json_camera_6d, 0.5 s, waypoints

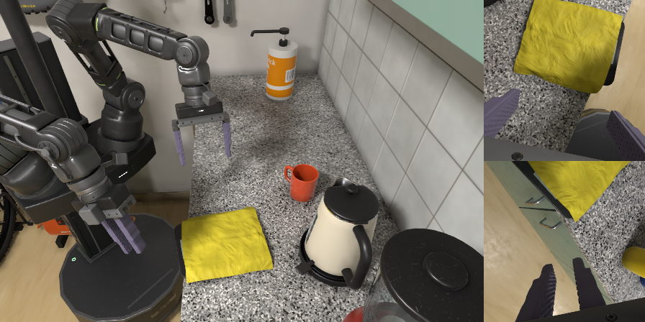R -232 182 692, 35 83 43, 89 -14 -44, 24. L -96 -14 853, 8 90 44, -96 18 -21, 110. Camera 1650, 0 -75 -66
{"right": {"position": [-0.232, 0.182, 0.692], "rotation": [0.308, -0.535, 0.787, 0.886, -0.140, -0.442], "gripper": 0.024}, "left": {"position": [-0.096, -0.014, 0.853], "rotation": [0.265, 0.404, -0.876, -0.961, 0.181, -0.207], "gripper": 0.110}}

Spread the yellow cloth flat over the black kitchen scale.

{"done": true}
